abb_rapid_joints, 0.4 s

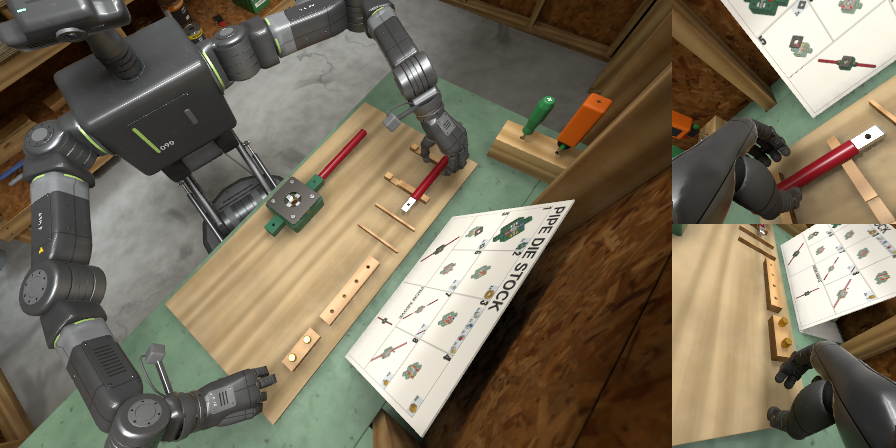R joints 97 18 -74 34 108 -78 -62, 690 -143 54, 0 -1 -100, 26 97 -1, 30, tips 15 24 124, 23 69 126, 6 69 126, -10 40 66, -22 39 59. L joints 111 80 -95 100 70 -64 39, 534 473 77, 0 -1 -100, -96 -26 0, 41, tips 15 -19 124, 21 -75 126, 4 -75 125, -12 -75 122, -27 -78 110. Torso joints 168. Base. Camera 797 75 742, -39 15 -91, 57 82 -10
T_ROB_R: MoveAbsJ [97.3,18.1,-73.6,34.2,107.6,-77.7,-62.1], vmax, fine, tool0;
T_ROB_R: g_MoveTo 29.9;
T_ROB_R: Set_thumb [14.8,24.2,124.5];
T_ROB_R: Set_index [23.2,69.1,125.5];
T_ROB_R: Set_middle [6.3,69.3,125.5];
T_ROB_R: Set_ring [-9.6,40.3,65.7];
T_ROB_R: Set_little [-21.6,39.4,59.3];
T_ROB_L: MoveAbsJ [111.0,80.3,-95.3,100.0,70.4,-64.5,39.2], vmax, fine, tool0;
T_ROB_L: g_MoveTo 40.8;
T_ROB_L: Set_thumb [14.6,-19.1,124.2];
T_ROB_L: Set_index [21.0,-74.9,125.5];
T_ROB_L: Set_middle [4.3,-75.0,124.8];
T_ROB_L: Set_ring [-12.5,-75.5,121.5];
T_ROB_L: Set_little [-27.1,-77.7,109.6];
Set_torso [168.3];
Set_base [0.0,0.0,0.0];

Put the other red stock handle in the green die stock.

T_ROB_R: MoveAbsJ [97.3,18.2,-73.6,34.3,107.6,-77.7,-62.1], vmax, fine, tool0;
T_ROB_R: g_MoveTo 30.2;
T_ROB_R: Set_thumb [14.4,24.2,124.4];
T_ROB_R: Set_index [23.2,69.0,125.5];
T_ROB_R: Set_middle [5.7,69.5,125.5];
T_ROB_R: Set_ring [-9.6,40.3,65.3];
T_ROB_R: Set_little [-21.3,39.4,58.9];
T_ROB_L: MoveAbsJ [109.5,80.3,-100.4,100.4,67.4,-58.6,41.7], vmax, fine, tool0;
T_ROB_L: g_MoveTo 32.7;
T_ROB_L: Set_thumb [15.3,-22.4,124.2];
T_ROB_L: Set_index [21.0,-70.9,125.5];
T_ROB_L: Set_middle [4.4,-71.5,124.8];
T_ROB_L: Set_ring [-12.5,-71.0,121.5];
T_ROB_L: Set_little [-28.1,-75.4,109.6];
Set_base [0.1,0.0,0.0];
